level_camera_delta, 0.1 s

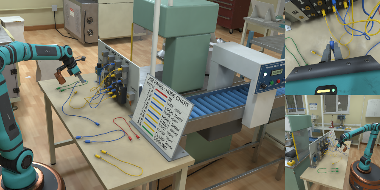R -346 825 1860, 43 88 21, 43 0 -90, 12. Camera 984, 2 44 90, 100 -5 0

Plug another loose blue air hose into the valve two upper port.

R544520531503496501488
